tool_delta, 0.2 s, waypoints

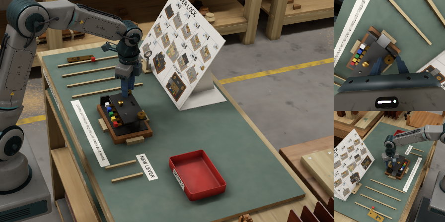R -68 1123 1559, 1 100 0, 38 0 92, 40. Base. Camera 2104, 4 61 79, 100 -6 0

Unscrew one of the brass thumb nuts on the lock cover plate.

R500500504500500500482 B500500500
